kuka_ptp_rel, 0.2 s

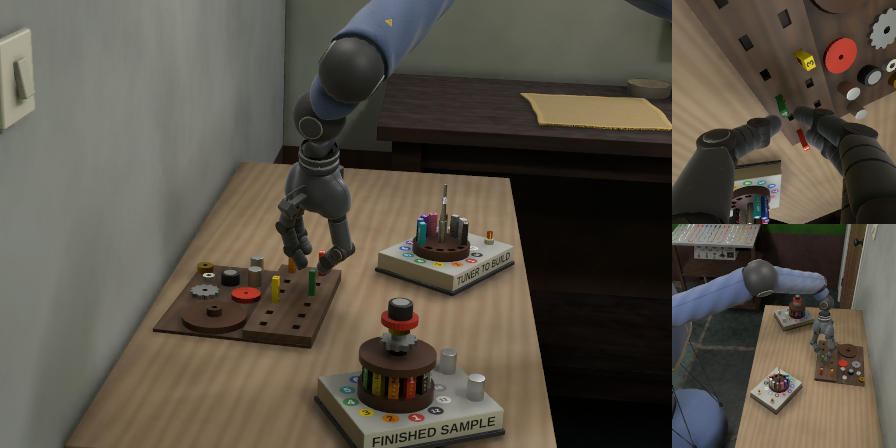R joints 117 0 -134 81 -70 29 -159, 850 -31 79, 0 -31 -95, 78 -60 19, 21, tips 0 -14 177, 15 21 178, -15 39 178. Torso joints 565. Base. Camera 789 1602 718, 2 -94 -33, -100 -3 4

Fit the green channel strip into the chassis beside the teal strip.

PTP_REL {A1 -0.87, A2 -0.14, A3 -0.11, A4 -0.75, A5 -0.05, A6 0.08, A7 0.84}
